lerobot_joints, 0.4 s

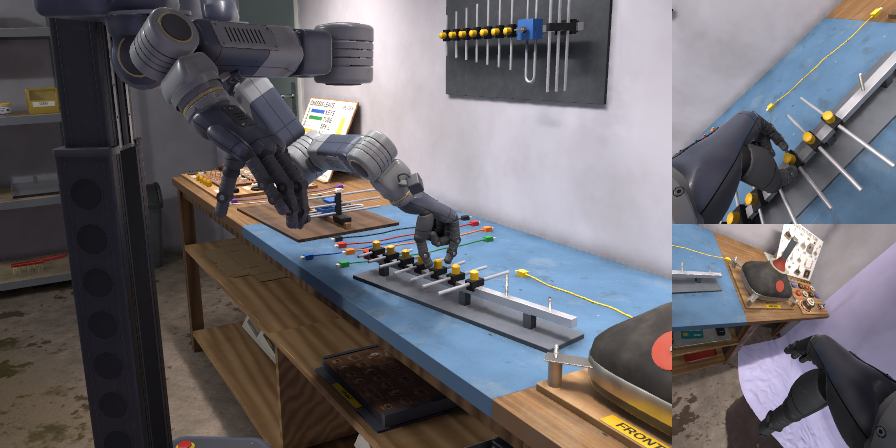R joints 5 88 87 124 -55 -104 -103, 291 -461 263, 0 0 -100, 94 -34 -1, 96, tips 15 -12 123, 21 106 124, 4 106 125, -13 107 122, -28 104 102. L joints -22 45 -44 60 -10 -91 84, 536 -73 79, 4 2 -100, -89 -45 -5, 13, tips 15 -27 124, 15 -67 125, 6 -43 74, -10 -40 66, -21 -39 59. Torso joints 582. Base. Camera 464 -1270 452, -9 97 -24, 100 9 -4
{"right_j1.pos": 4.9, "right_j2.pos": 88.4, "right_j3.pos": 86.5, "right_j4.pos": 124.0, "right_j5.pos": -54.8, "right_j6.pos": -104.5, "right_j7.pos": -103.1, "right_grip.pos": 100, "right_thumb_x.pos": 15.0, "right_thumb_y.pos": -12.0, "right_thumb_z.pos": 123.1, "right_index_x.pos": 21.1, "right_index_y.pos": 105.7, "right_index_z.pos": 124.2, "right_middle_x.pos": 4.0, "right_middle_y.pos": 106.3, "right_middle_z.pos": 125.3, "right_ring_x.pos": -12.5, "right_ring_y.pos": 106.7, "right_ring_z.pos": 121.6, "right_little_x.pos": -28.1, "right_little_y.pos": 104.4, "right_little_z.pos": 102.2, "left_j1.pos": -22.1, "left_j2.pos": 45.2, "left_j3.pos": -44.1, "left_j4.pos": 59.6, "left_j5.pos": -9.9, "left_j6.pos": -90.9, "left_j7.pos": 83.8, "left_grip.pos": 14, "left_thumb_x.pos": 14.9, "left_thumb_y.pos": -26.7, "left_thumb_z.pos": 124.3, "left_index_x.pos": 15.1, "left_index_y.pos": -66.8, "left_index_z.pos": 125.3, "left_middle_x.pos": 6.2, "left_middle_y.pos": -43.1, "left_middle_z.pos": 73.8, "left_ring_x.pos": -9.6, "left_ring_y.pos": -40.5, "left_ring_z.pos": 65.6, "left_little_x.pos": -21.0, "left_little_y.pos": -39.0, "left_little_z.pos": 59.3, "t1.pos": 581.6, "forward.pos": 0.0, "left.pos": 0.0, "turn_left.pos": 0.0}

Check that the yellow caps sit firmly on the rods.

{"right_j1.pos": 4.8, "right_j2.pos": 88.4, "right_j3.pos": 86.5, "right_j4.pos": 124.1, "right_j5.pos": -54.8, "right_j6.pos": -104.5, "right_j7.pos": -103.1, "right_grip.pos": 100, "right_thumb_x.pos": 14.9, "right_thumb_y.pos": -12.0, "right_thumb_z.pos": 123.1, "right_index_x.pos": 21.1, "right_index_y.pos": 105.6, "right_index_z.pos": 124.3, "right_middle_x.pos": 3.9, "right_middle_y.pos": 106.3, "right_middle_z.pos": 125.3, "right_ring_x.pos": -12.6, "right_ring_y.pos": 106.7, "right_ring_z.pos": 121.6, "right_little_x.pos": -28.2, "right_little_y.pos": 104.3, "right_little_z.pos": 102.2, "left_j1.pos": -22.1, "left_j2.pos": 45.2, "left_j3.pos": -44.1, "left_j4.pos": 59.6, "left_j5.pos": -9.9, "left_j6.pos": -90.9, "left_j7.pos": 83.8, "left_grip.pos": 7, "left_thumb_x.pos": 14.9, "left_thumb_y.pos": -31.8, "left_thumb_z.pos": 124.3, "left_index_x.pos": 15.1, "left_index_y.pos": -61.7, "left_index_z.pos": 125.3, "left_middle_x.pos": 6.1, "left_middle_y.pos": -43.3, "left_middle_z.pos": 74.1, "left_ring_x.pos": -9.6, "left_ring_y.pos": -40.5, "left_ring_z.pos": 65.6, "left_little_x.pos": -20.7, "left_little_y.pos": -38.9, "left_little_z.pos": 59.4, "t1.pos": 581.6, "forward.pos": 0.0, "left.pos": 0.0, "turn_left.pos": 0.0}
